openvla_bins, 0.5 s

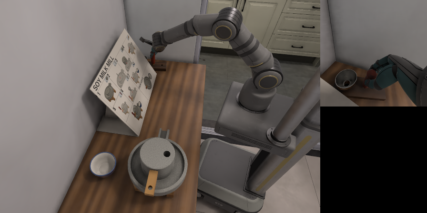R -38 -288 1137, -38 46 80, 43 -68 59, 20, tips 13 21 104, 20 52 106, 5 54 105. Base. Camera 761, -1 -66 -75

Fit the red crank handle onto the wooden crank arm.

143 153 52 127 106 101 15 128 129 127 128 128 128 128 128 128 128 128 128
